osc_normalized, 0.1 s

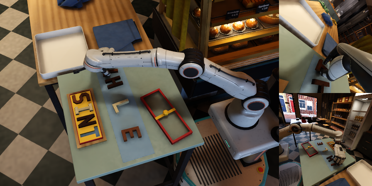R 642 -453 887, -28 -1 -96, -16 -99 6, 11, tips 21 44 177, 22 90 178, 9 62 105, -14 57 94, -30 55 85. Base. Camera 783 479 1995, -19 -54 -82, -95 31 2

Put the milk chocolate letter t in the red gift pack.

[0.000, 0.000, 0.000, 0.000, 0.000, 0.000, 0.84, 0.000, 0.000, 0.000, 0.000, 0.000, 0.000, 0.000, 0.000, 0.000, 0.000, 0.000, 0.000, 0.000, 0.000, 0.000, 0.000, 0.000, 0.000]
